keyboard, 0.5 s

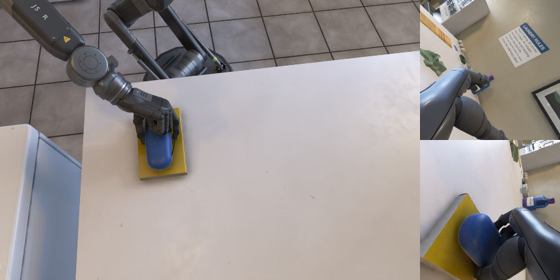R -114 600 281, 12 85 -51, 99 -7 13, 43, tips 14 4 124, 16 79 125, 6 45 63, -10 43 56, -22 42 51. L 224 223 606, -11 -16 -98, -99 -5 12, 96, tips 15 12 123, 21 -106 124, 4 -106 125, -13 -107 122, -28 -104 102. Camera 639, 0 91 41, 100 0 0

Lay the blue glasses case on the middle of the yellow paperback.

R> r3 z27 thumb 1 -19 -3 index 0 25 0 middle 0 0 6 ring 0 -1 5 little 0 -1 4
